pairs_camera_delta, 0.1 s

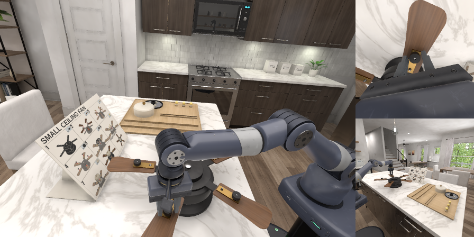R -28 262 511, -7 88 47, -97 6 -25, 37. Base. Camera 614, 7 -88 -47

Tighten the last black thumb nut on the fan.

position x=+1 y=+1 z=+1 rotation rx=+1.3 ry=-15.8 rz=-8.6 grip=-19 | base forward=+0 left=+0 turn_left=+0.0
